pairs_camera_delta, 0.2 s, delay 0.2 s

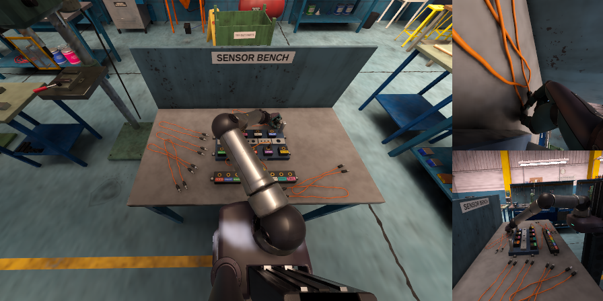R 336 -157 991, 67 56 48, 30 -80 52, 1, tips 15 35 124, 16 59 126, 6 43 71, -10 40 63, -21 39 56. Base. Head 0 57. Camera 763, 0 -54 -84

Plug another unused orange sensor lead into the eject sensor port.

position x=+1 y=-2 z=+2 rotation rx=-0.1 ry=-0.1 rz=+0.0 grip=-1 thumb thumb_x=+2 thumb_y=+16 thumb_z=-6 index index_x=+3 index_y=-19 index_z=-7 middle middle_x=+0 middle_y=+0 middle_z=-4 ring ring_x=+0 ring_y=+0 ring_z=-4 little little_x=+0 little_y=+1 little_z=-3 | base forward=+0 left=+0 turn_left=+0.0
